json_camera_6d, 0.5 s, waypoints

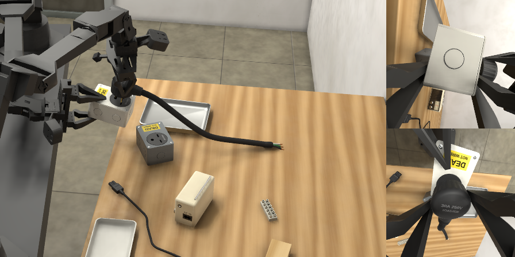R -170 -106 1561, -2 69 72, -26 -70 67, 54. L -231 -53 1599, 95 2 31, 23 -70 -68, 55. Camera 1035, 4 -80 -59
{"right": {"position": [-0.170, -0.106, 1.561], "rotation": [-0.965, 0.179, -0.194, -0.263, -0.697, 0.667], "gripper": 0.054}, "left": {"position": [-0.231, -0.053, 1.599], "rotation": [-0.204, -0.713, 0.671, 0.230, -0.701, -0.675], "gripper": 0.055}}

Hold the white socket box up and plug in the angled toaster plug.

{"right": {"position": [-0.173, -0.101, 1.563], "rotation": [-0.966, 0.192, -0.173, -0.258, -0.728, 0.635], "gripper": 0.044}, "left": {"position": [-0.231, -0.053, 1.599], "rotation": [-0.204, -0.713, 0.671, 0.230, -0.701, -0.675], "gripper": 0.045}}
